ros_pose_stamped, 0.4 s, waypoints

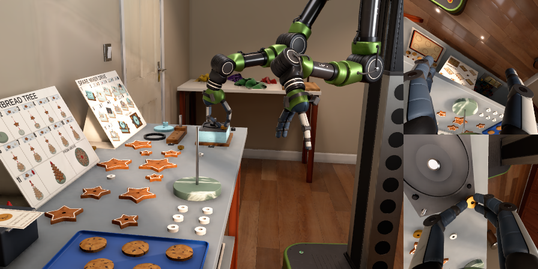R 554 59 939, -31 5 -95, -94 13 31, 11, tips 0 -14 145, 12 13 147, -12 14 147. L 337 447 983, 0 0 -100, -39 92 0, 126, tips 0 75 145, 12 -74 147, -12 -74 147. Base. Camera 574 1664 1302, 4 -97 -25, -100 -4 1
right_pose: {position: {x: 0.5537, y: 0.0593, z: 0.9392}, orientation: {x: 0.648, y: -0.745, z: -0.121, w: 0.102}}
right_gripper: {position: 0.0107}
right_thumb: {thumb_x: 0.0000, thumb_y: -0.0144, thumb_z: 0.1448}
right_index: {index_x: 0.0115, index_y: 0.0131, index_z: 0.1469}
right_middle: {middle_x: -0.0115, middle_y: 0.0139, middle_z: 0.1473}
left_pose: {position: {x: 0.3365, y: 0.4467, z: 0.9828}, orientation: {x: 0.197, y: -0.980, z: 0.001, w: 0.001}}
left_gripper: {position: 0.1261}
left_thumb: {thumb_x: 0.0000, thumb_y: 0.0752, thumb_z: 0.1454}
left_index: {index_x: 0.0115, index_y: -0.0741, index_z: 0.1465}
left_middle: {middle_x: -0.0115, middle_y: -0.0741, middle_z: 0.1465}
base: {forward: 0.0000, left: 0.0000, turn_left: 0.000}

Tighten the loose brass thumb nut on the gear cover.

right_pose: {position: {x: 0.5491, y: 0.0531, z: 0.9383}, orientation: {x: 0.159, y: -0.975, z: -0.151, w: 0.026}}
right_gripper: {position: 0.0000}
right_thumb: {thumb_x: 0.0000, thumb_y: -0.0048, thumb_z: 0.1414}
right_index: {index_x: 0.0115, index_y: 0.0043, index_z: 0.1435}
right_middle: {middle_x: -0.0115, middle_y: 0.0037, middle_z: 0.1439}
left_pose: {position: {x: 0.3362, y: 0.4466, z: 0.9829}, orientation: {x: 0.197, y: -0.980, z: 0.000, w: 0.000}}
base: {forward: -0.0001, left: -0.0001, turn_left: 0.000}
